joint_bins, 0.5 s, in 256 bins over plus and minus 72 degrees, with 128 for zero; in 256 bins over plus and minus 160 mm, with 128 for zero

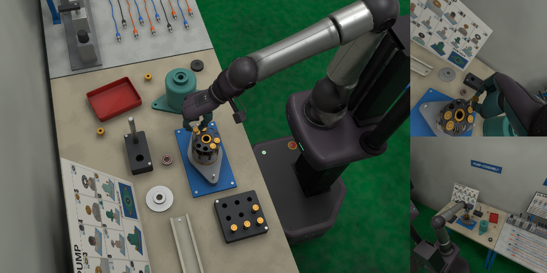R joints -6 0 -2 107 -10 36 16, 515 33 1053, 2 0 -100, 100 -9 2, 5, tips 16 33 124, 16 61 125, 7 45 63, -10 43 56, -22 42 51. Torso joints 595. Base. Camera 686 576 2022, -17 -46 -87, -96 28 4

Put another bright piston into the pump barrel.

128 133 128 136 124 116 133 0 128 128 128 128 128 128 128 128 128 128 128 128 128 128 128 128 128 128 128
